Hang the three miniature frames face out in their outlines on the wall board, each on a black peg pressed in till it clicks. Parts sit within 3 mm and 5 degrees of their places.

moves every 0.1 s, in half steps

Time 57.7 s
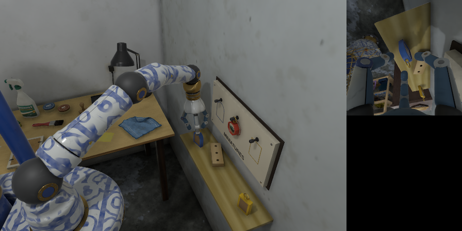C538 R518682460510598485589485457051t500466646i529517647m471517647e466596407

R503540493502500500500t500508500i493496500m507495500
R503536495t500512500i490494500m510494500
R503528495t500512500i490494500m511494500
R501522496t500512500i489494500m511494500
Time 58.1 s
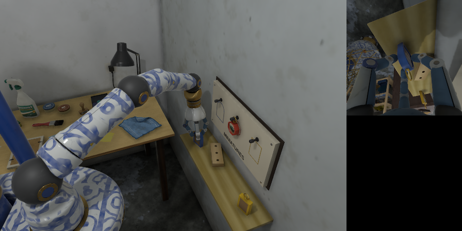C538 R519690459510599486589485456031t500477647i521512647m480512647e468599407

R500512498t500502500i496498499m504498499
Rt500505498i493496497m507496497
Rt500507496i489494494m510494494
hold
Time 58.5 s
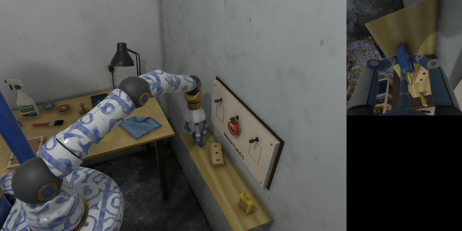C538 R519692459510599486589485456020t500482646i517510646m485508646e468600407

Rt500505498i492495496m507496496
Rt500503499i494496497m505498498
Rm505499498
R500492500500494500500
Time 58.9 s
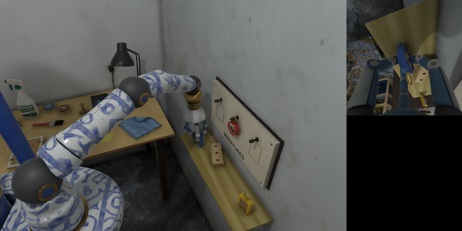C538 R519692459510599486589485457020t500482646i517510646m485508646e468600407

R500484500498488500500
R500486498498476500500
R500494498500462500500
R499498496500448500500
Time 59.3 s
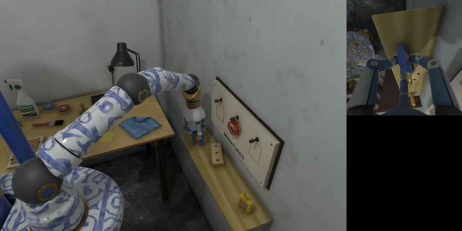C538 R519690458513598488597485479020t500482646i517510646m485508646e467596406

R499498494500440500500t500504498i493496497m506498498
R497496496500436502500t500505498i491495496m507498497
R497496496500436502500t500506497i490494495m508497496e515474471
R499498494500436502500m509497496
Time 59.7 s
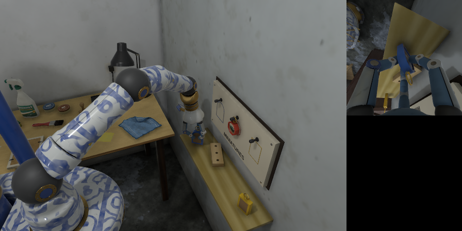C538 R518689458517598495595485527019t500483645i517510646m485508645e469590401

R501498496500434502500
R499500496500434502500
R500500498500436500500
R500500498500436500500
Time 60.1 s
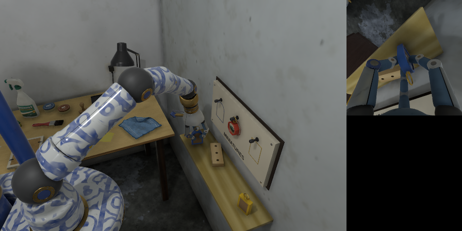C538 R519689457517598504571485569019t500483645i517510646m486508645e472587395

R500502498500436502500
R502504498500436502500
R502502498500440502500
R500502498502450502500
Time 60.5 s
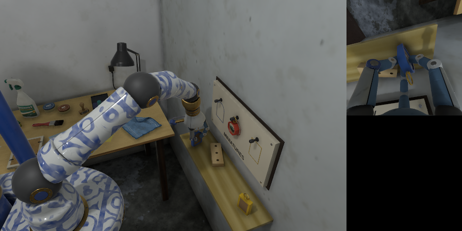C538 R519690457513599511532485594019t500483645i517510646m486508645e477587389

R500502498502462500500
R502508498500476500500
R500512500498486500500t500504498i492495496m506498497
R500510500t500501499i497498499m502499499
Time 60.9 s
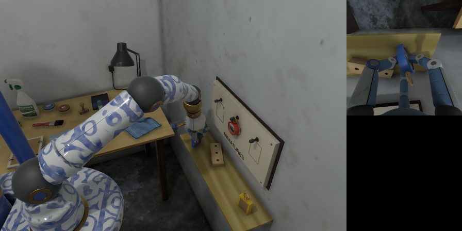C538 R519692457511598513516485598019t500483645i517510646m485508645e480589386

R500504500t500499500i501500500m499500500
Rt500499500i501501500m499501500
R498504500t500498500i502501500m499502500
Rt500498500i502501500m498502500
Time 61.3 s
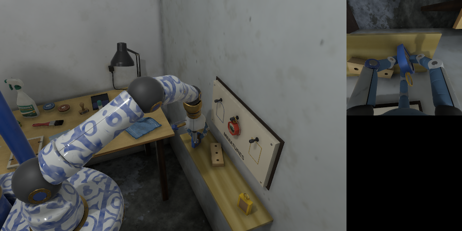C538 R519692457511598513516485598023t500481645i519511646m484508645e480589386

Rt500493500i506503500m494504500
Rt500486501i510506500m487508501
hold
Rt500492501i506504501
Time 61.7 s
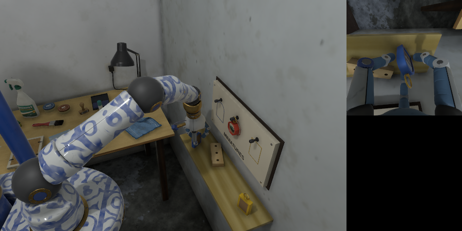C538 R518692457511599513516485598047t500468646i527516646m472515646e480589387

R500498500
R500488498
R497474496
R495460495
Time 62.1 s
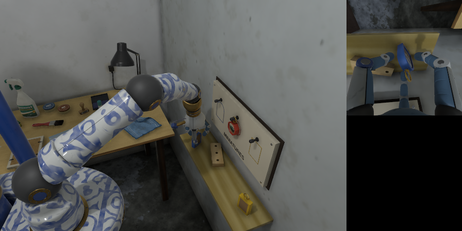C538 R518689457511598513516485598051t500466646i529517647m470516646e479587386

R493450495t500497500i502501500m498502500
R488458502491502494500t500492500i507504500m493505500
R484476513479502488500t500488500i511506500m490506500
R480490524474502482500t500491500i509505500
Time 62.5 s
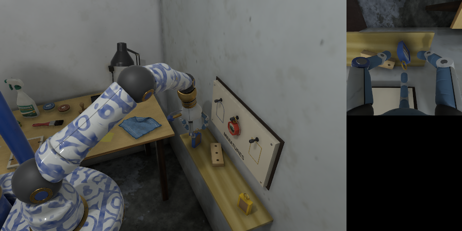C538 R515681458517598504516494598069t500457646i536521647m463521646e474582389

R480498524472502479500
R478500524470504479500
R476502527470504479500
R478502526472502481500
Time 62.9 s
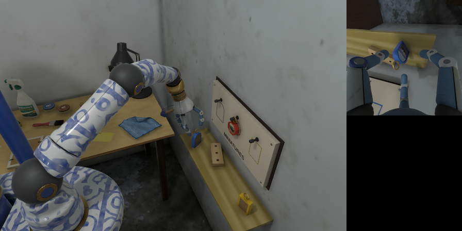C538 R511681463532593482519512597075t500454646i540523647m461523646e465588404

R480502524474502480500
R481502520477502484500
R484500515481502487500
R490500510486502490500
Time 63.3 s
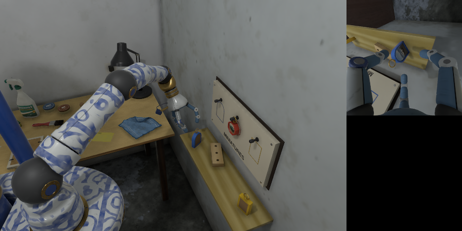C538 R508681466541585467523525594075t500454646i540523647m460523646e457598415

R493500507490500492500
R497502505
hold
R500500500
hold
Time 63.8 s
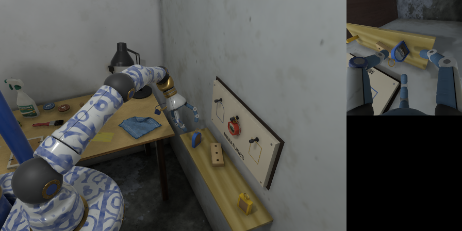C538 R507682467543583465523528593075t500454646i540523647m460523646e454602417

hold
R505508495
R513518492500502500500
R518528487
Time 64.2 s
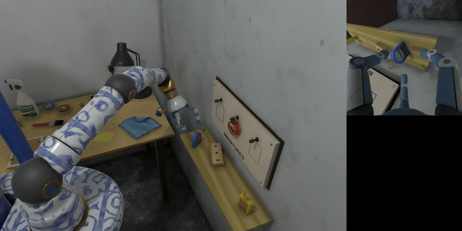C538 R509684466543583464524528593075t500454646i540523647m460523646e455603417

R521534484
R519534482
R516532485t500502500i498499500m502499500
R512526490t500508500i493496500m507496500
